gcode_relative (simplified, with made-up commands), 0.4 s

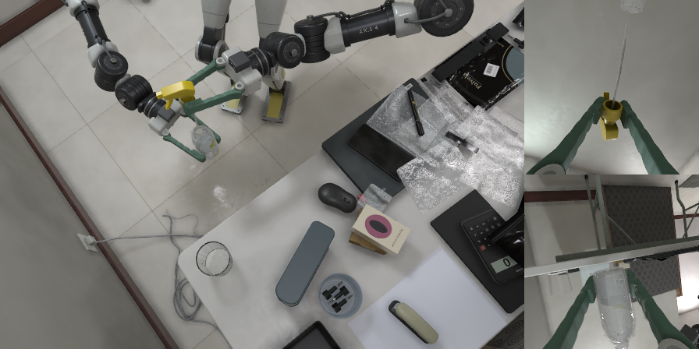R 574 90 24, 34 92 -21, -94 34 0, 49. L 570 91 273, 76 -64 14, 64 77 0, 25. Camera 906 405 985, -29 -15 -94, -28 96 -7

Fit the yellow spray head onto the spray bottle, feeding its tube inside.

T1 G91 G1 X0.0 Y0.1 Z0.0 A0.0 B0.0 C0.0 S46.4
T2 G91 G1 X3.2 Y-2.3 Z-47.3 A0.1 B0.7 C0.0 S19.7
